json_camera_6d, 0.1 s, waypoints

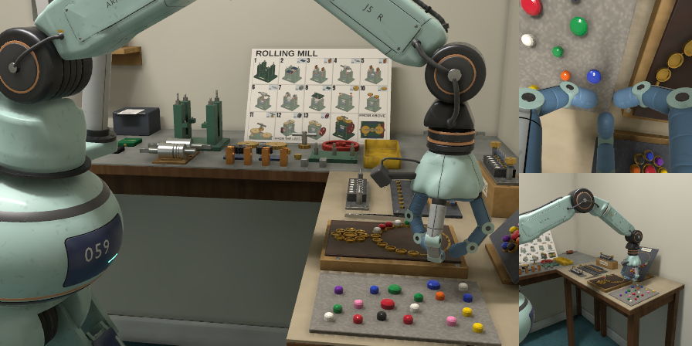R 250 114 849, 0 97 26, 49 -23 84, 19, tips 0 -18 133, 15 8 133, -15 9 133. Camera 367, -1 -97 -25
{"arm": {"position": [0.250, 0.114, 0.849], "rotation": [-0.872, -0.125, 0.474, 0.490, -0.226, 0.842], "gripper": 0.019, "thumb": [0.000, -0.018, 0.133], "index": [0.015, 0.008, 0.133], "middle": [-0.015, 0.009, 0.133]}}

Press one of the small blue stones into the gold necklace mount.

{"arm": {"position": [0.259, 0.124, 0.829], "rotation": [-0.876, -0.117, 0.469, 0.483, -0.226, 0.846], "gripper": 0.020, "thumb": [0.000, -0.017, 0.133], "index": [0.015, 0.009, 0.133], "middle": [-0.015, 0.009, 0.133]}}
